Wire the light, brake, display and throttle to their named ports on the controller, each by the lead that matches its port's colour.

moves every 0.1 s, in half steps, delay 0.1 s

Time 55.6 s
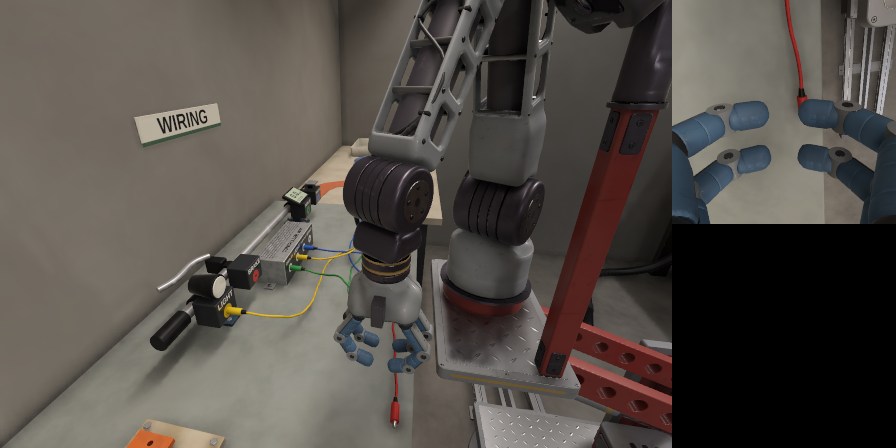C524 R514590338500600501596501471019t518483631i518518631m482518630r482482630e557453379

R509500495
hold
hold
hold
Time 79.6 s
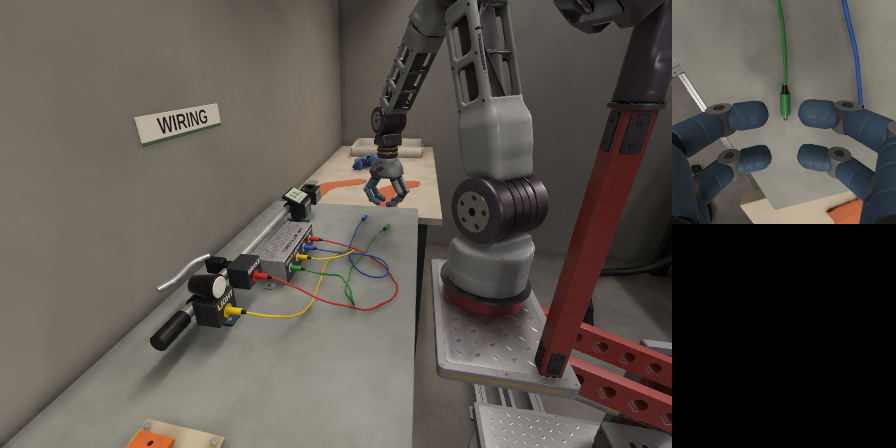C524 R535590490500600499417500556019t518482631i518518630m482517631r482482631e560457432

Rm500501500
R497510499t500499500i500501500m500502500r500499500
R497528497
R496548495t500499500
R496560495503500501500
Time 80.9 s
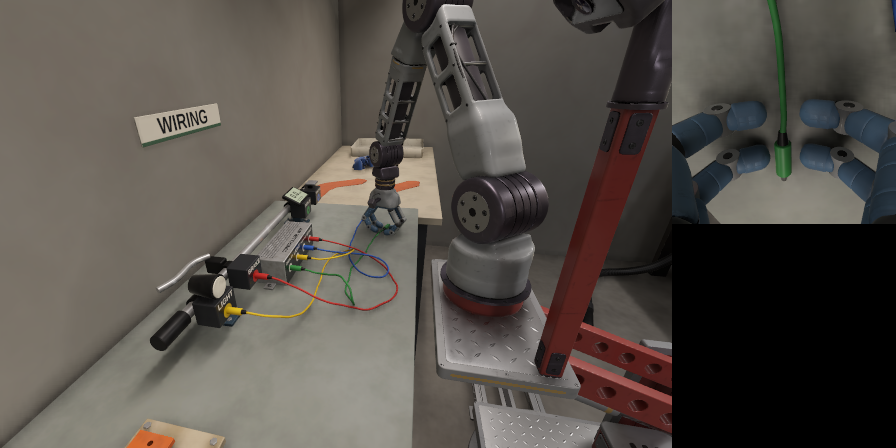C524 R534614488499600500417499555021t518481631i518518630m482519631r482482631e552466449

hold
Rt500502500i500498500m500498500r500501500
Rt500505500i500495500m500496500r500504500
hold
R500504500t500503501i500496501m500496501r500504501
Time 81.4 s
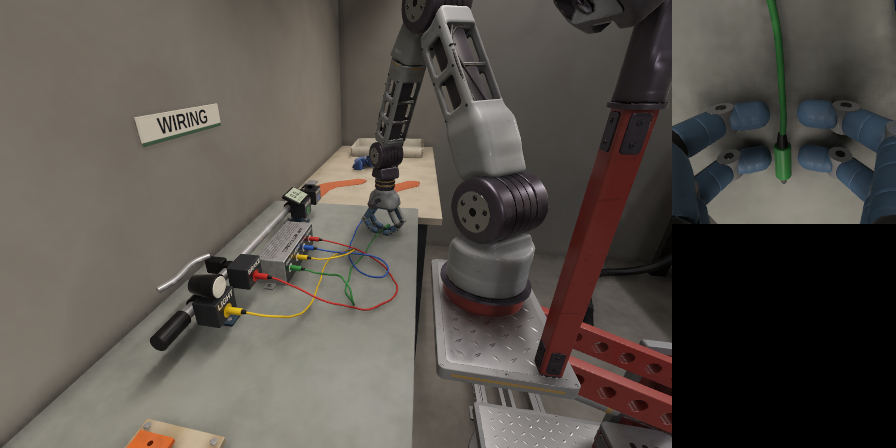C524 R534614488500600500417499555015t518485630i518516630m482517630r482483630e552466449

Rt500502501i500496501m500496501r500504501
Rt500502501i500496501m500496501r500504501
Rt500503500i500495500m500495500r500504500
Rt500503500i500495500m500501500r500499500
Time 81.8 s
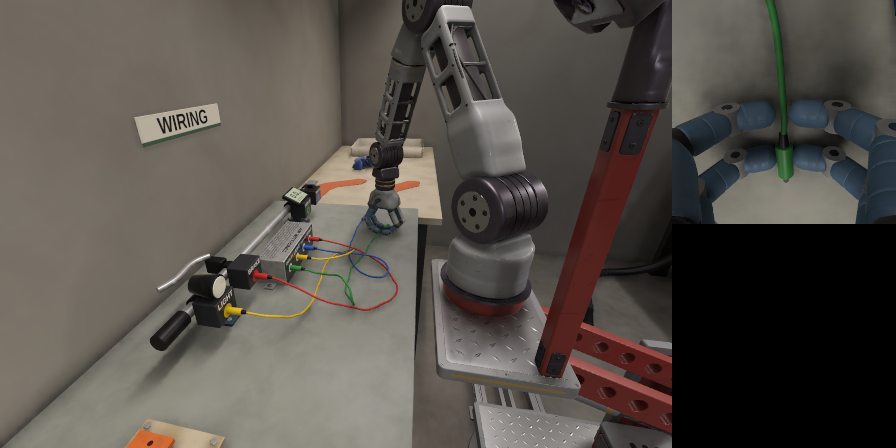C524 R534614488499600500417499555007t518488631i518511631m482513631r482487630e552466449

Rt500504500i500495500m500501500r500499500
Rt500504500i500495500
Ri500495500
Rt500504500i500497500
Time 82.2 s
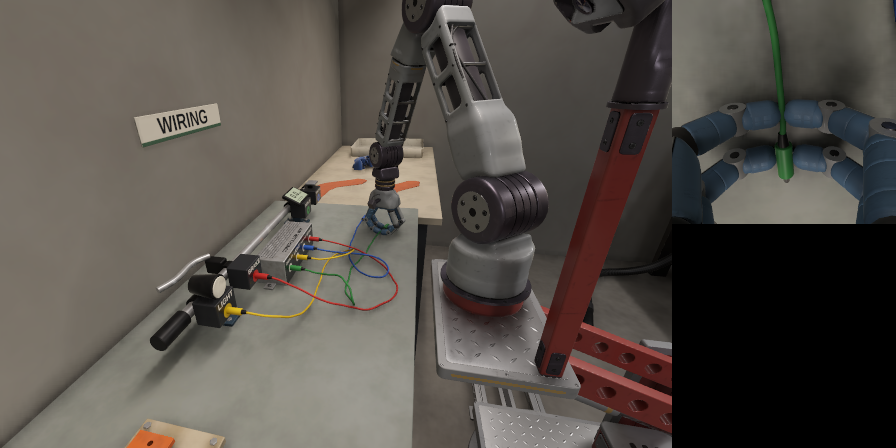C524 R533614489499600500417499555001t518491631i518508631m482514630r482486630e552466449

Rt500505497i500491495m500491496r500509496
Rt500514489i500478483m500478485r500522485
Rt500521482i500468470m500469474r500531474
Rt500522481i500467469m500468472r500531473
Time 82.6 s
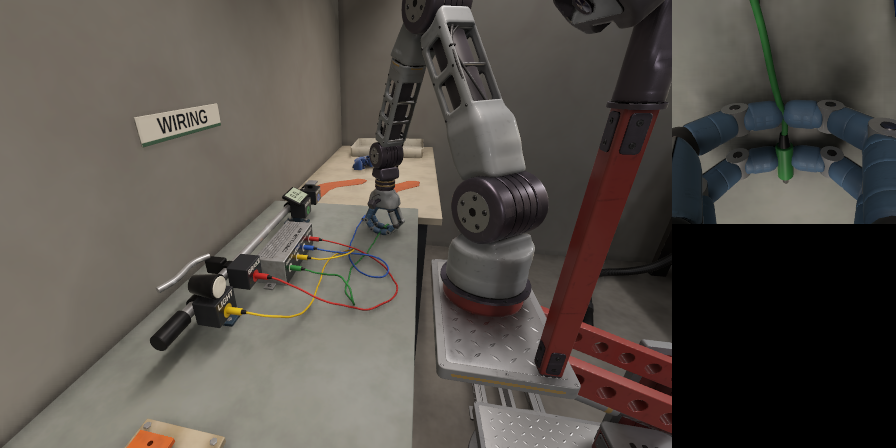C524 R534614488499600500417499555000t518493629i518506629m482512629r482489628e552467449

R500498500t500519484i500471474m500469474r500530476
R500488500m500469475
R500474500500498500500t501519485
R500462500502488499500
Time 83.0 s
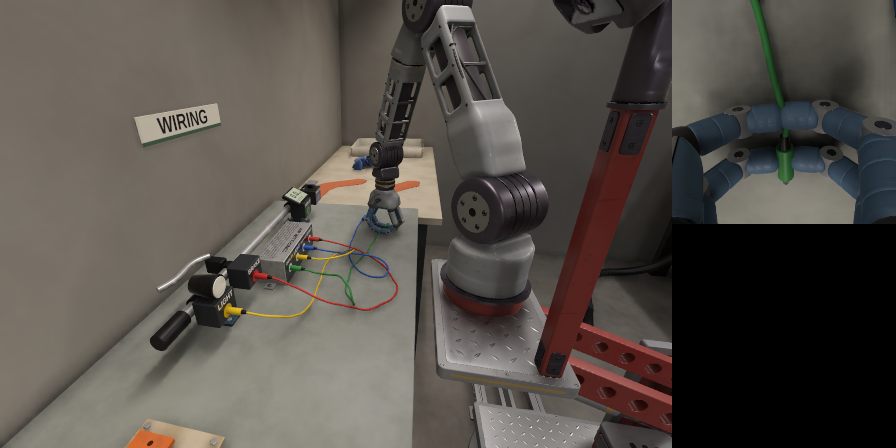C524 R534613488499600500417499555000t518494628i518504627m482511628r482490627e552466449

R500454500500476500500
R498450501500462500500
R496452501500450500500
R493454498500442500500
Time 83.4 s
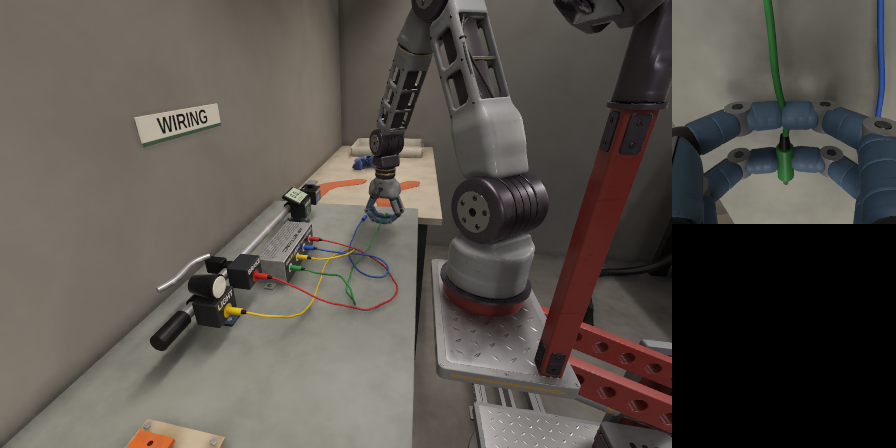C524 R533604488500600501408499538000t519495628i518504628m482511628r482490628e555462442

R491456499500440500500
R485458499500440500500
R480462498500440500500
R475468500500440500500
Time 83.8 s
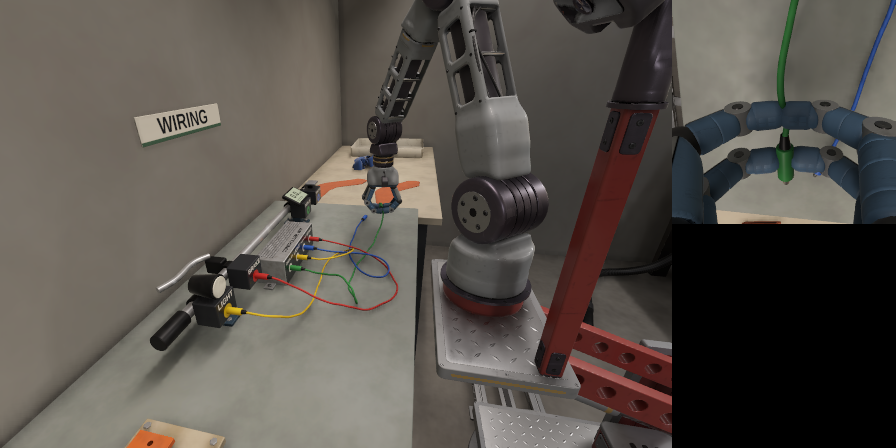C524 R531595488500600501400500498000t519494628i518504628m482511628r482490628e557458435

R472472498498440501500
R468478498498438501500
R465480496500438500500
R461488498500440500500
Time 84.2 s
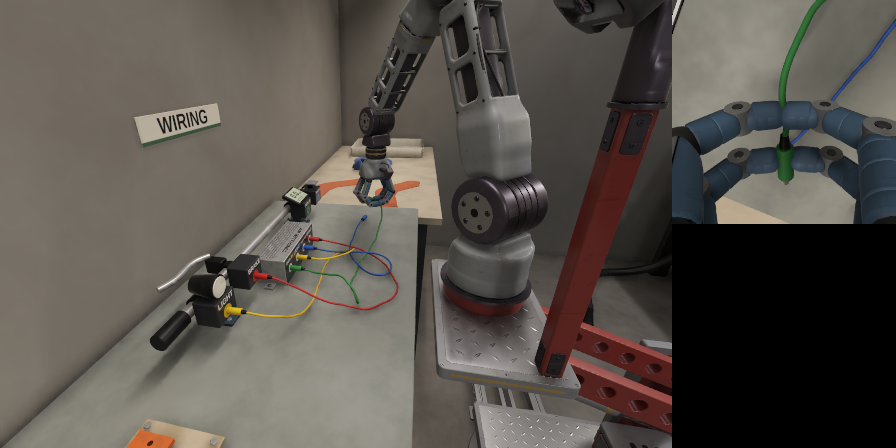C524 R525589488499600500410499457000t519494628i518504628m482511628r482490628e557457431

R460490498500440500500
R457494497500440500500
R456496495500440500500
R453500496501440502500
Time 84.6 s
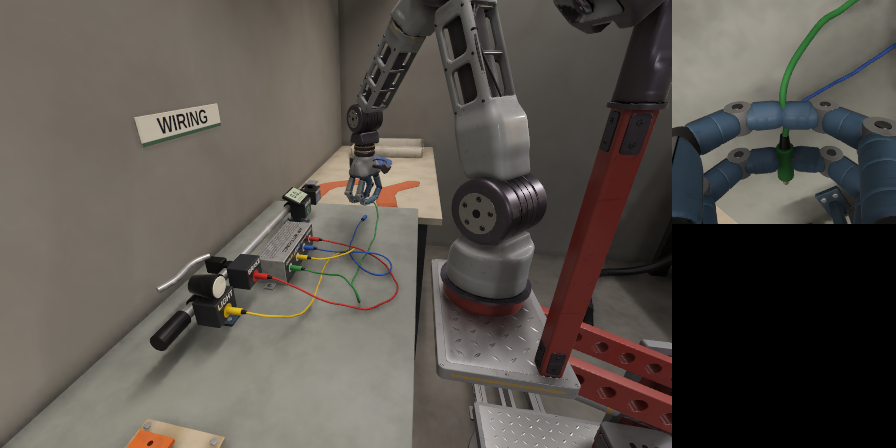C524 R517587487500600500435500424000t519494628i518504628m482511628r482490628e554458430

R449502497501440502500
R438506497500446500500
R428512498500456500500
R420526500500474500500
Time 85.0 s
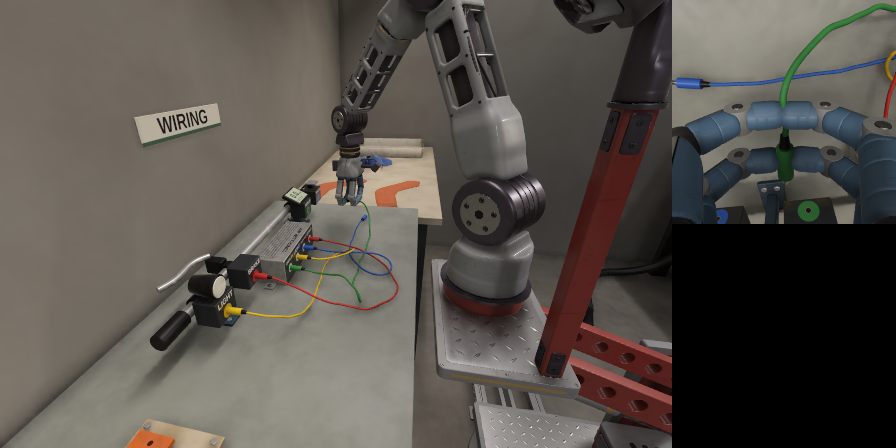C524 R506588486500600500469500405000t519494628i518504628m482511628r482490628e549459432

R423534503
R439538505
R461532504
R480520504
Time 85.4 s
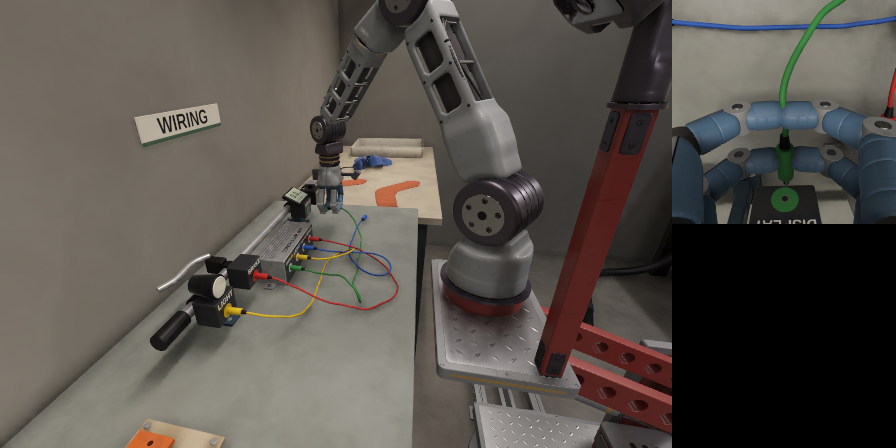C524 R492595487500600500477500403000t519494628i518504628m482511628r482490628e539465437

hold
hold
hold
R493500504
R483500507
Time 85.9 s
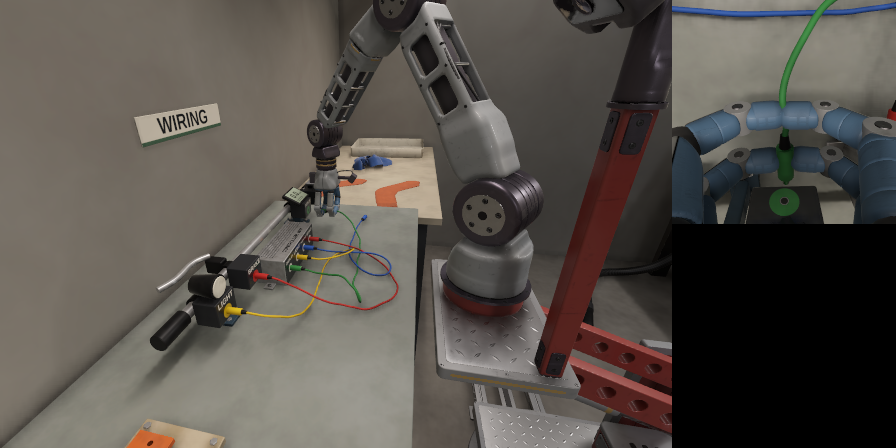C524 R490596487500600500477500403000t519494628i518504628m482511628r482490628e536466438

R477500507
R477500507
R479500507
R479500507
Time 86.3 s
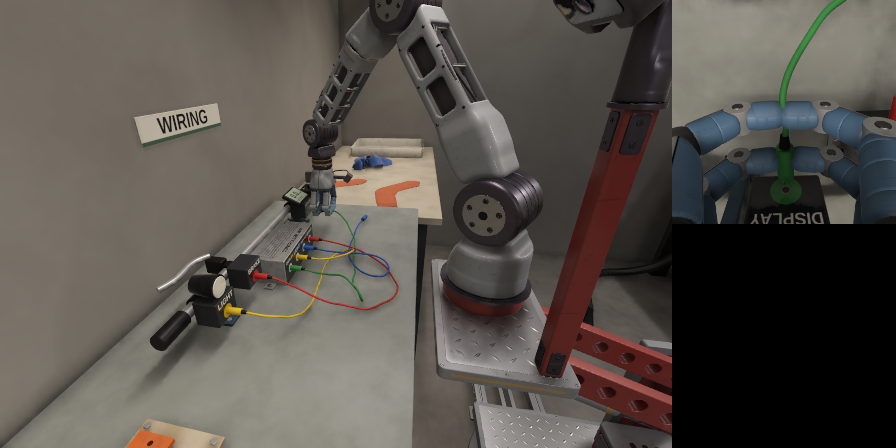C524 R487596488500600500477500403000t519494628i518504628m482511628r482490628e534468439

R480500504
R478500505
R475498508
R473498508
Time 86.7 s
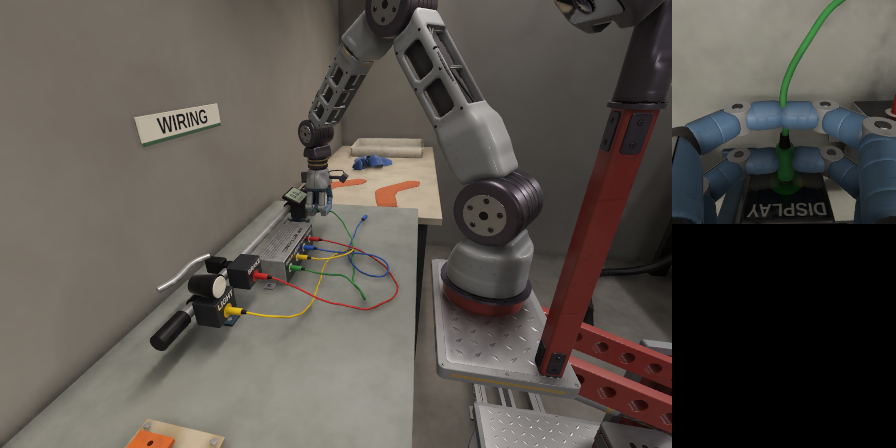C524 R484597489500600500477500403000t519494628i518504628m482511628r482490628e532469440

R475498508t499520484
hold
hold
R493500504
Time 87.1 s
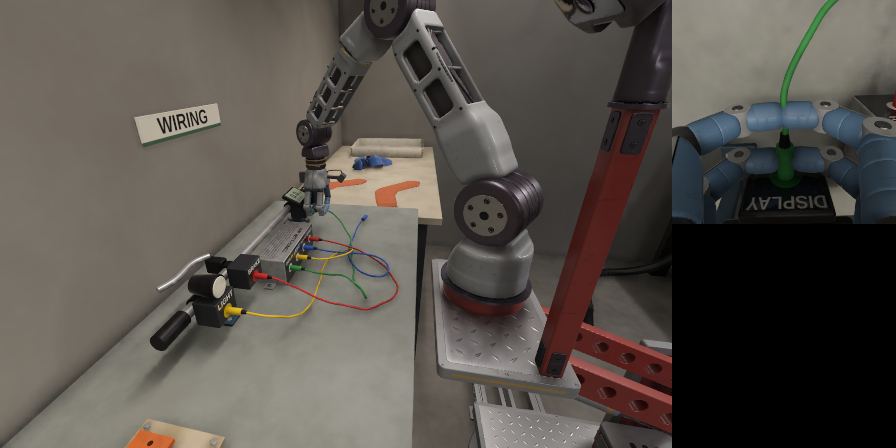C524 R482596489500600500477500403000t518494628i518504628m482511628r482490628e532469440

R503500501
R504500501
hold
hold
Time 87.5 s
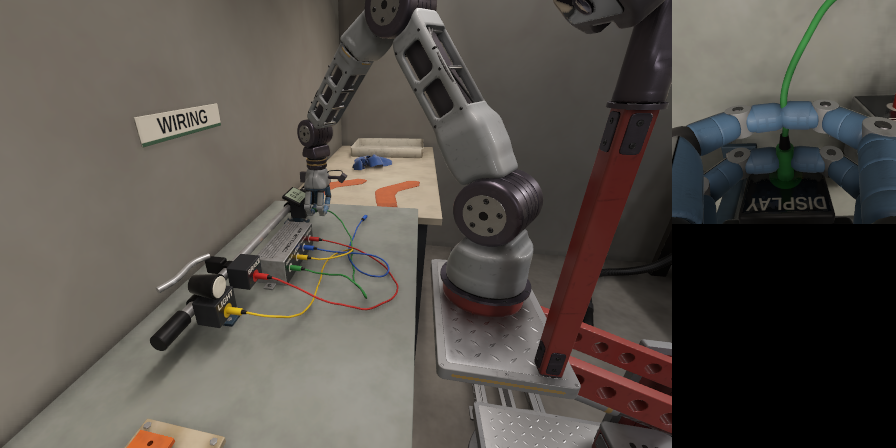C524 R483596489499600501477500403000t518494628i518504628m482511628r482490628e532469440

R500500500t501519484
R498500501t501513490i500479483m500476483r500523484
Rt500500498i500497496m500492496r500507496
R498500501t500489502i500512502m500504502r500494502
Rt500488503i500515503m500506502r500492503
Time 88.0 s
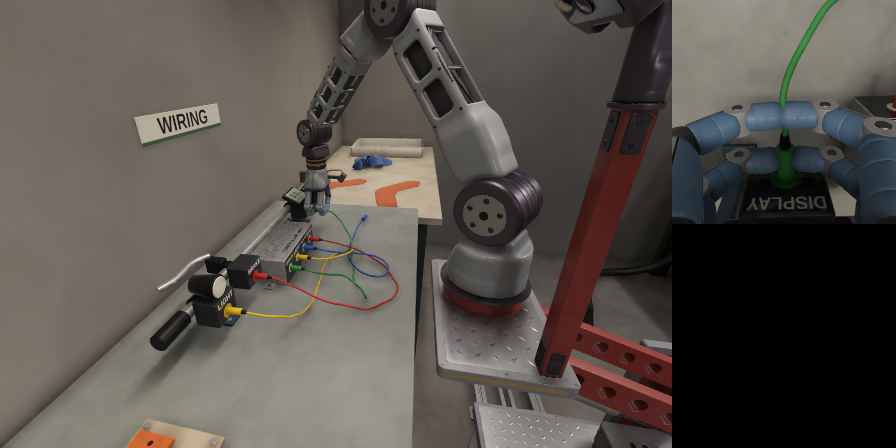C524 R483596489500600500477500403000t518494628i518504628m482512629r482490628e532469440

Rt500488503i500515503m500506502r500492503
Rt500496501m500505501r500496501
Ri500502500m500501500r500499500
Rt500502500i500498500r500501500
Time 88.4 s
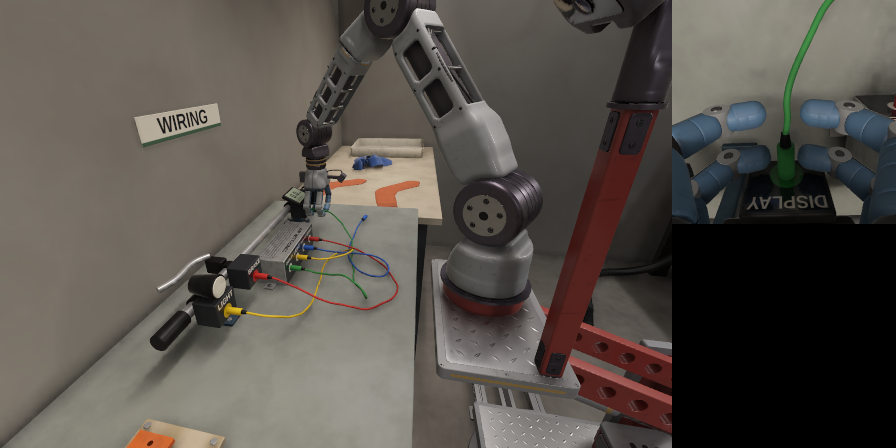C524 R483596489500600500477500403023t518481631i518520631m482518631r482482631e532469440

R500498500
R500494500i500498500
R500488500
R504482499500502500500
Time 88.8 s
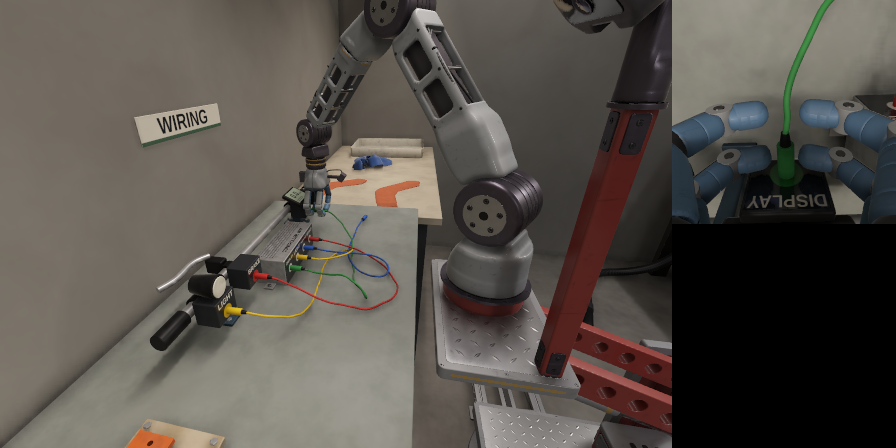C524 R483596489500600500477500403020t518482631i518518631m482518631r482482631e532469440

R520474498500504500500
R537468499500510500500
R546472506500526500500
R544482513500542500500
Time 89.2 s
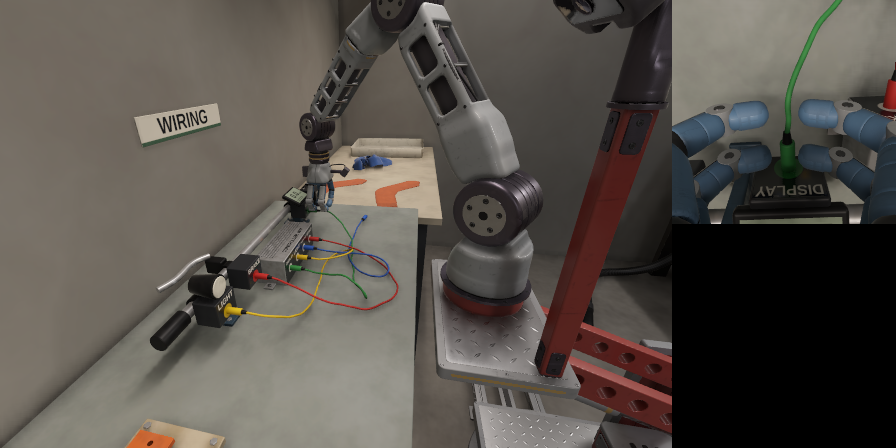C524 R486591489500600500474500404019t518483631i518518631m482518631r482482631e536466437

R543492518500552500500
R540494521500558500500
R539498523500560500500
R536500522499562498500
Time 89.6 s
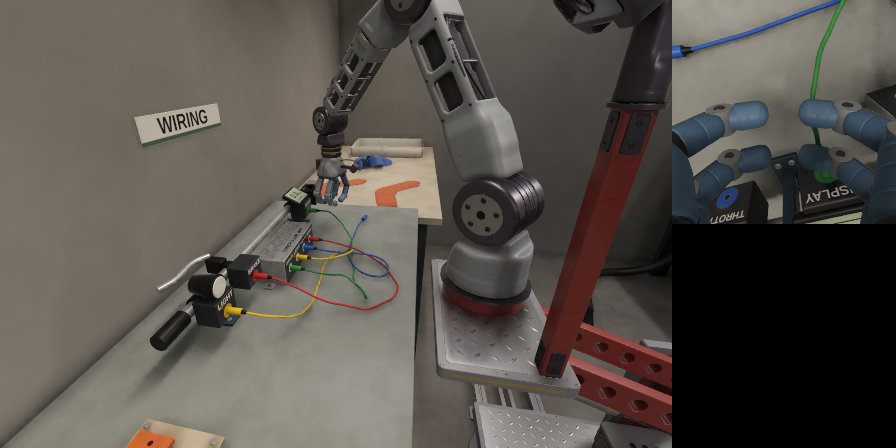C524 R495588492499600501444500417019t518483631i518518631m482518631r482482631e542464437

R536500522499560498500
R534502523499560498500
R534502523500560500500
R533504523500560500500
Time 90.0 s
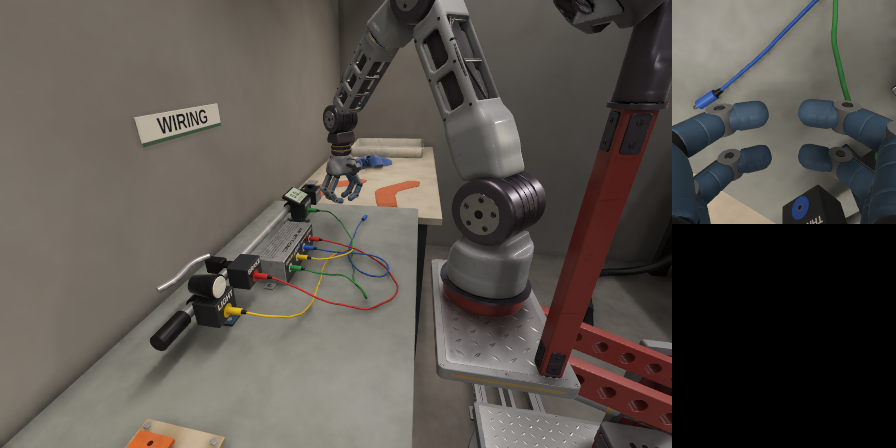C524 R502588497500600500415500448019t518483631i518518631m482518631r482482631e545463439

R533502523500560500500
R533504523500562500500
R535502525500562500500
R538504526500560500500
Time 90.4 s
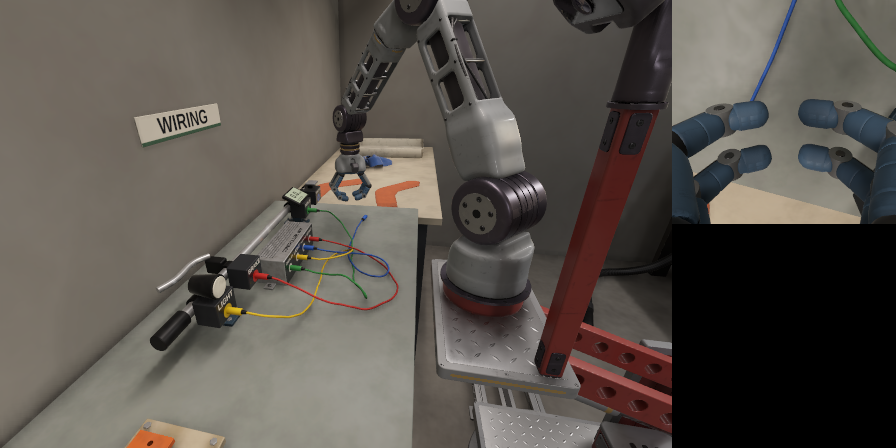C524 R509589502500600500401500488019t518483631i518518631m482518631r482482631e547464441

R535502525499554498500
R532504521499546498500
R529502518500536500500
R524502516500526500500
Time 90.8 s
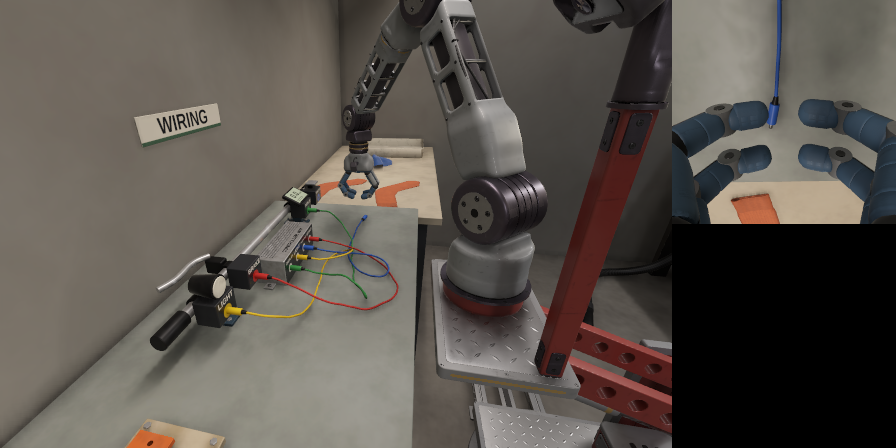C524 R516590507500600500403500526019t518483631i518518631m482518631r482482631e550464444

R514500510500514500500
R504502505500506500500
R500500500
hold
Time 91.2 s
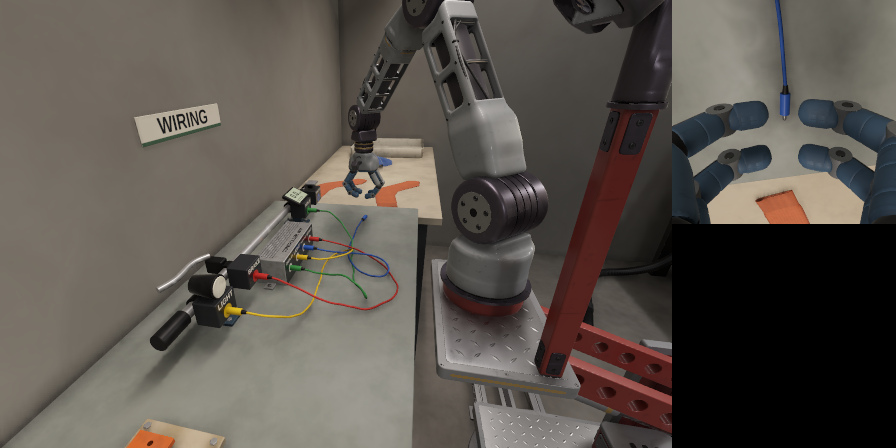C524 R519590509500600500407500538019t518483631i518518631m482518631r482482631e551464445

hold
R497518499t500498500i500501500m500501500r500499500
R496536495500502500500
R496556493499504498500t500499500
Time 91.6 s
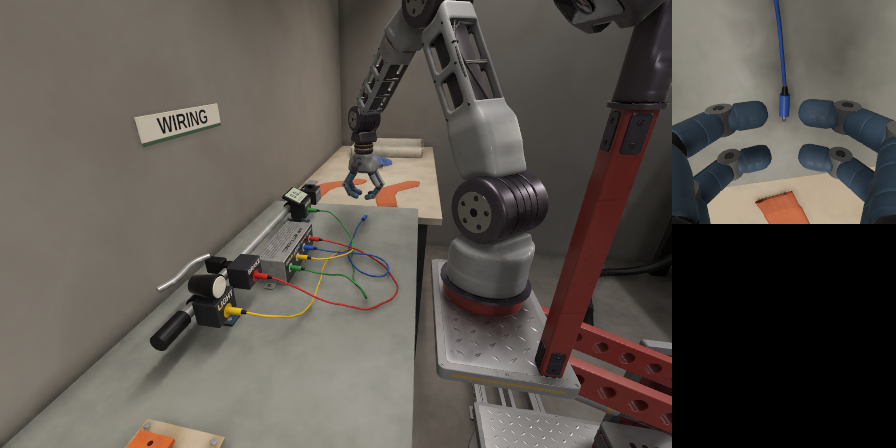C524 R519592509499600500407499538020t518482631i518518631m482518631r482482631e551465445

R496562493499506498500i500501500r500499500
R496568495500506500500
R499564496502506499500
R499556498
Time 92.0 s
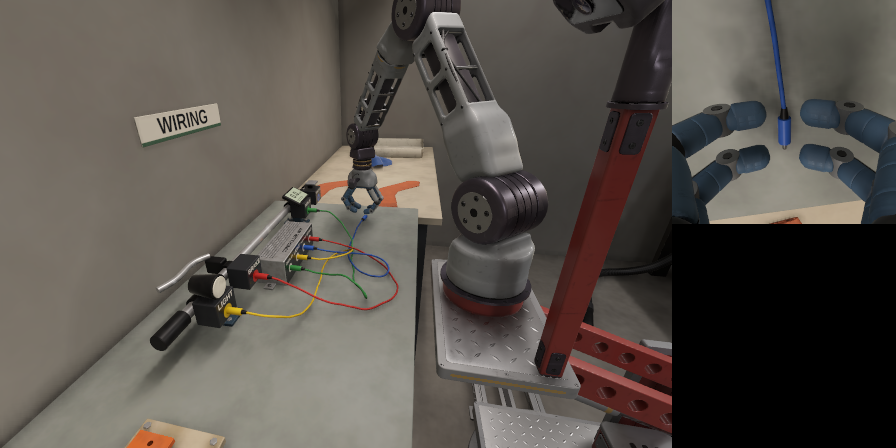C524 R518605507500600500409500541022t518481631i518519631m482519631r482481631e547469452

R499546498
R500532500
R500522500
hold
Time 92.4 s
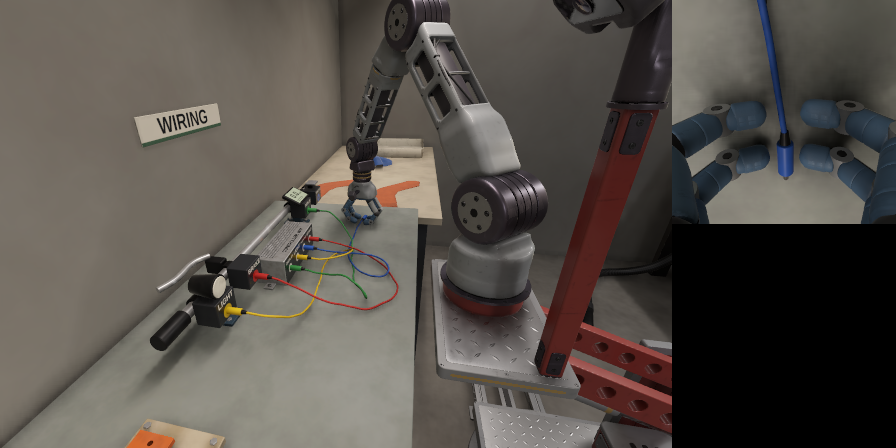C524 R518613507501600500409500542022t518481631i518519631m482519631r482481631e544474457

hold
R500504500t500502500i500498500m500499500r500502500
Rt500505500i500495500m500495500r500505500
hold
Rt500503500i500496500m500496500r500505500
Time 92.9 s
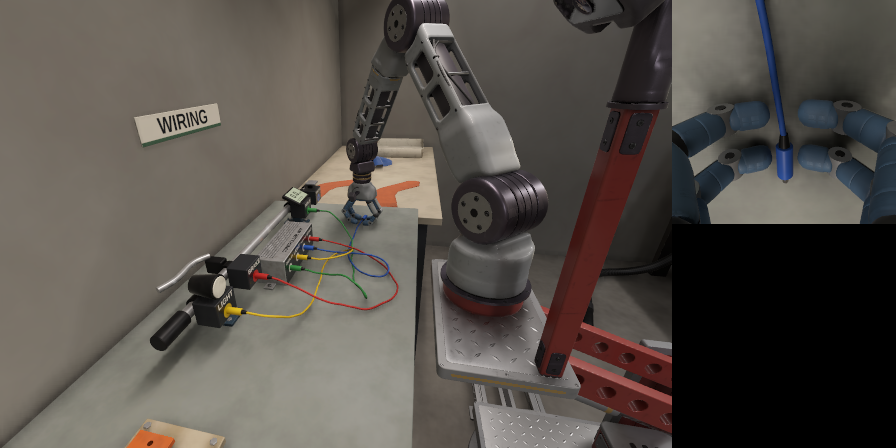C524 R518614507500600501409500542016t518485630i518516630m482516630r482484630e544474457

Rt500503500i500496500m500496500r500505500
Ri500496501m500496501
Rt500503501i500496501m500501501r500499501
Rt500503500i500496500
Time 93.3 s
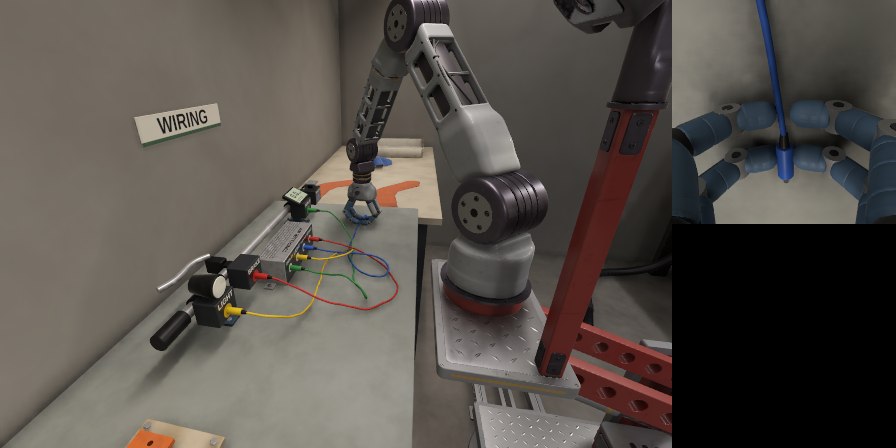C524 R518614507500600501409500542008t518488630i518512630m482513630r482487630e544474457

Rt500504500i500495500r500499500
Rt500504500i500495500
Ri500495500
Rt500504500i500495500
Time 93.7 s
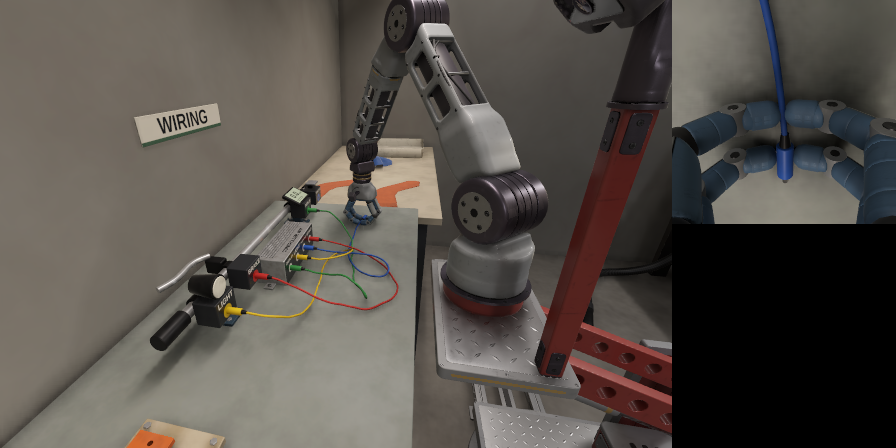C524 R518614507500600501409500542001t518491631i518508631m482514630r482486630e544474457

Rt500504497i500493496m500493497r500507497
Rt500513490i500479485m500479487r500521487
Rt500521482i500470472m500469475r500530475
Rt500522481i500468469m500468472r500531472
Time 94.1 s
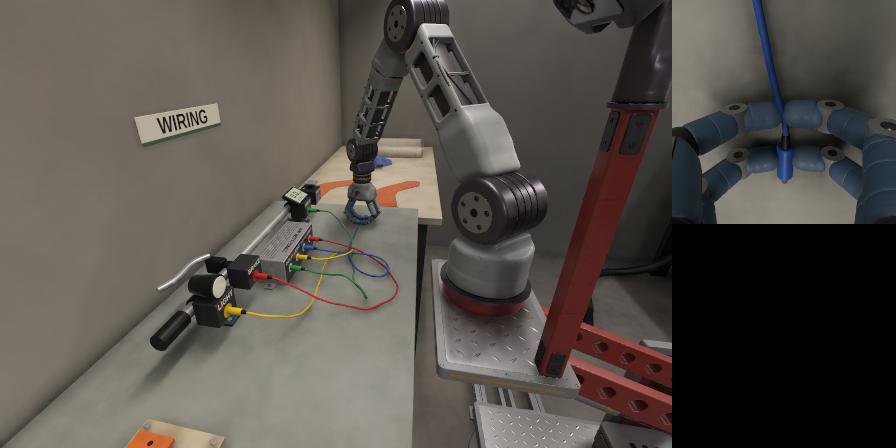C524 R518614507500600500409500542000t518492629i518507629m482512629r482489629e544474457

R500500500t501521483i500470472m500469474r500530474
R500488500t501519485i500472474m500469475r500530475
R500478500
R500468500500492500500
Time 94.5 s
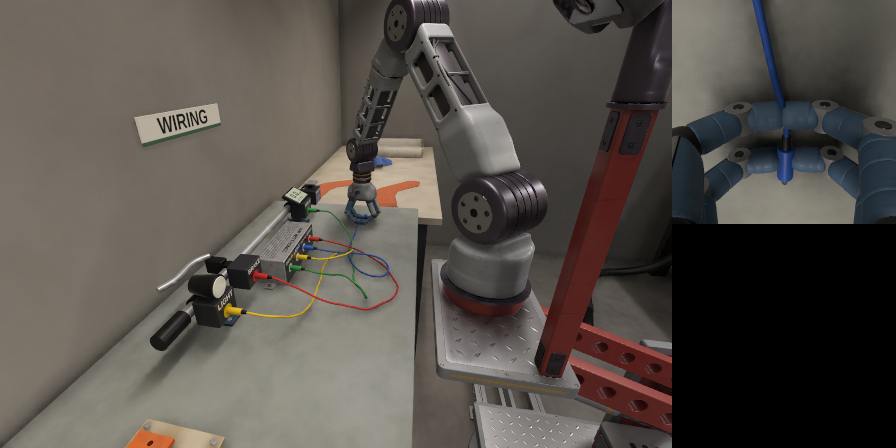C524 R518613507500600500409500542000t519495627i518504628m482511628r482490628e544474457

R500466500500482500500i500471474
R500466500500466500500
R500468500500456500500t500519485
R498472501500448500500
